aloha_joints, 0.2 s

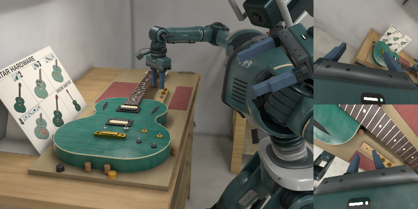R joints 87 84 -81 117 -87 95 -6, 362 -386 117, 0 0 -100, 63 -77 0, 38. L joints 115 117 -25 138 128 -95 -133, 180 348 411, 89 -7 -46, 4 -97 24, 110. Torso joints 380. Base. Camera 357 994 616, 1 -92 -39, -100 -1 1
[2.008, 2.050, -0.428, 2.409, 2.231, -1.654, -2.330, 1.00, 1.520, 1.466, -1.414, 2.050, -1.524, 1.665, -0.099, 0.34, 0.380, 0.000, 0.000, 0.000]

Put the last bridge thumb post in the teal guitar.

[2.008, 2.051, -0.429, 2.409, 2.229, -1.653, -2.330, 1.00, 1.468, 1.561, -1.433, 2.013, -1.553, 1.605, -0.361, 0.34, 0.380, 0.000, 0.000, 0.000]
